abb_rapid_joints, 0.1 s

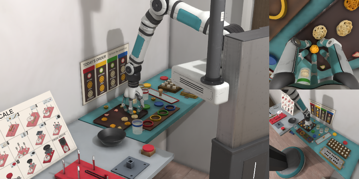R joints -17 66 91 -1 22 -6, 569 155 19, 0 0 -100, 92 40 0, 37, tips 0 -27 147, 26 -8 147, 16 22 146, -15 21 147, -26 -8 146. Torso joints 835. Base. Camera -1065 1154 971, 78 -48 -40, -53 -85 -1
MoveAbsJ [-17.0,66.0,91.5,-0.5,22.4,-6.1], vmax, fine, tool0;
g_MoveTo 37.4;
Set_thumb [0.0,-27.2,146.7];
Set_index [25.5,-8.1,146.8];
Set_middle [15.6,21.6,146.3];
Set_ring [-15.2,21.4,146.6];
Set_little [-25.6,-8.1,146.4];
Set_torso [835.0];
Set_base [0.0,0.0,0.0];

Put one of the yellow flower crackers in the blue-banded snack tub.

g_MoveTo 33.2;
Set_thumb [0.0,-23.6,146.7];
Set_index [22.1,-7.1,146.8];
Set_middle [14.1,19.1,146.3];
Set_ring [-13.2,18.4,146.6];
Set_little [-22.6,-7.6,146.4];
